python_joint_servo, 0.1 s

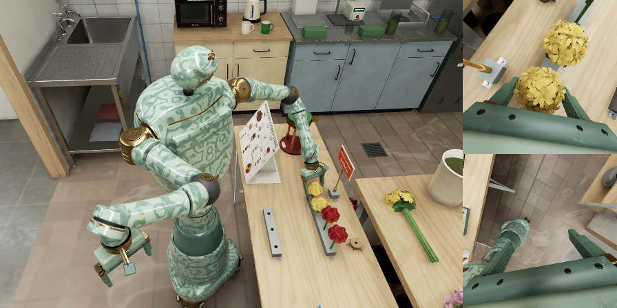R joints 93 -9 67 106 23 146 23, 332 -485 1313, 0 0 -100, 0 -100 0, 110. L joints 36 69 -82 83 81 -19 -1, 399 453 886, 45 -16 -88, -37 -93 -2, 83. Torso joints 509. Base. Camera 790 -587 2118, -49 52 -70, 72 70 2
right.servo_j([1.625, -0.163, 1.171, 1.842, 0.404, 2.547, 0.408])
right.gripper.move(0.110)
left.servo_j([0.637, 1.212, -1.434, 1.444, 1.406, -0.325, -0.013])
left.gripper.move(0.083)
torso.move(0.509)
base.move(0.000, 0.000, 0.000)

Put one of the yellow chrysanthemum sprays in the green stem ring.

left.servo_j([0.639, 1.218, -1.432, 1.452, 1.404, -0.331, -0.007])
left.gripper.move(0.081)
